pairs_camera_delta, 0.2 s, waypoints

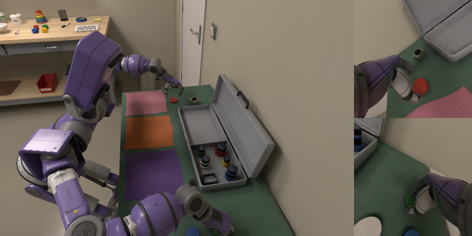R 142 395 774, 0 77 64, 98 11 -13, 31, tips 15 23 124, 24 69 125, 7 69 125, -10 41 58. L -22 -149 1371, -1 77 63, -99 10 -13, 68, tips 15 -5 125, 23 -88 125, 7 -88 125, -10 -40 66. Base. Camera 1613, 0 -77 -64

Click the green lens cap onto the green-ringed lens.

R: position x=+0 y=-13 z=-11 rotation rx=+0.0 ry=+0.0 rz=+0.0 grip=-15 thumb thumb_x=+3 thumb_y=+28 thumb_z=-9 index index_x=-2 index_y=-13 index_z=-3 middle middle_x=-1 middle_y=-12 middle_z=-4 ring ring_x=+0 ring_y=+1 ring_z=-1 | L: position x=+0 y=+0 z=+0 thumb thumb_x=+0 thumb_y=+0 thumb_z=+0 index index_x=+0 index_y=+0 index_z=+0 middle middle_x=+0 middle_y=+0 middle_z=+0 ring ring_x=+0 ring_y=+0 ring_z=+0 | base forward=+0 left=+0 turn_left=+0.0
